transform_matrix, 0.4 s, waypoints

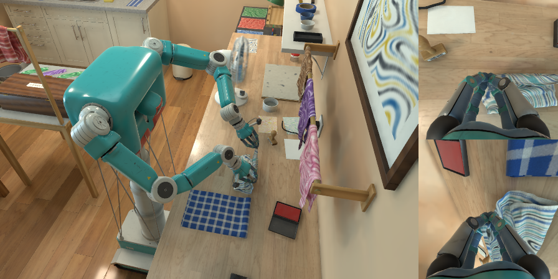R 582 -59 983, 62 13 -77, -56 76 -32, 3, tips 0 -5 126, 6 0 127, 0 11 123, -9 0 124. L 568 134 1009, 63 -6 -77, 56 -65 51, 0, tips 0 5 125, 6 0 124, 0 -8 125, -5 0 122. Base. Camera 582 -909 2011, -16 71 -69, 98 22 -1
right matrix: -0.548 -0.562 0.620 0.582 -0.632 0.763 0.133 -0.059 -0.548 -0.319 -0.774 0.983; gripper: 0.003; thumb: 0.000 -0.005 0.126; index: 0.006 0.000 0.127; middle: 0.000 0.011 0.123; ring: -0.009 0.000 0.124
left matrix: 0.537 0.560 0.631 0.568 0.755 -0.652 -0.064 0.134 0.376 0.511 -0.773 1.009; gripper: 0.000; thumb: 0.000 0.005 0.125; index: 0.006 0.000 0.124; middle: 0.000 -0.008 0.125; ring: -0.005 0.000 0.122
base: 0.000 0.000 0.000

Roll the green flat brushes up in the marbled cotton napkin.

right matrix: -0.549 -0.563 0.618 0.582 -0.634 0.762 0.130 -0.059 -0.544 -0.320 -0.775 0.983; gripper: 0.000; thumb: 0.000 0.013 0.115; index: -0.018 0.000 0.112; middle: 0.000 -0.007 0.113; ring: 0.011 0.000 0.111
left matrix: 0.538 0.561 0.630 0.566 0.754 -0.654 -0.062 0.133 0.377 0.508 -0.774 1.009; thumb: 0.000 -0.012 0.115; index: -0.013 0.000 0.111; middle: 0.000 0.013 0.111; ring: 0.011 0.000 0.112
